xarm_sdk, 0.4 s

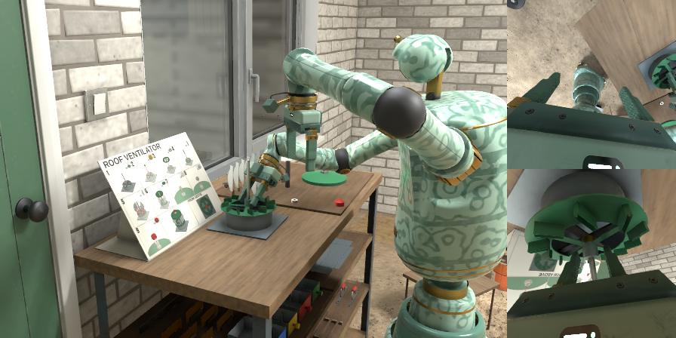R 602 -77 84, 40 53 -75, -80 61 0, 44. L 422 260 314, 0 0 -100, 43 -90 0, 110. Base. Camera 358 1395 621, 15 -95 -28, -99 -15 0
right.set_servo_cartesian([602.3, -77.0, 83.6, -179.7, 41.7, -127.1])
right.set_gripper_position(338)
left.set_servo_cartesian([421.8, 260.0, 314.3, 180.0, 0.0, 25.2])
left.set_gripper_position(850)
base.move(0.0, 0.0, 0.0)

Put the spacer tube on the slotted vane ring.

right.set_servo_cartesian([593.5, -89.3, 91.5, -179.7, 41.3, -127.4])
left.set_servo_cartesian([421.9, 259.9, 314.2, 180.0, 0.0, 25.2])
